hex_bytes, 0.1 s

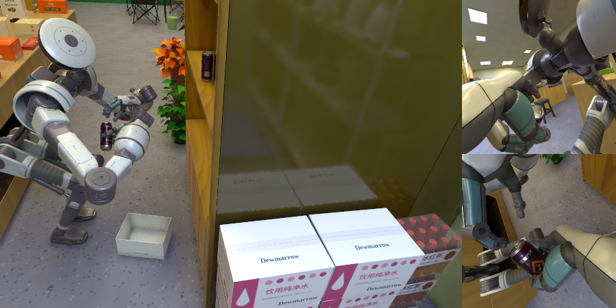R -584 905 1420, -92 31 -24, 7 72 69, 51, tips 21 23 153, 30 93 155, 6 94 154. L -590 838 1528, -56 66 -49, 19 69 70, 77, tips 21 -9 153, 30 -107 155, 5 -107 155. Base. Camera 1657, 4 56 83, 100 -7 0

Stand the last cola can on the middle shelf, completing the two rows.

8267C1732726888835B288008008008008008008008008008528927AE7FF79F78758D800800800800800800800800800800800800
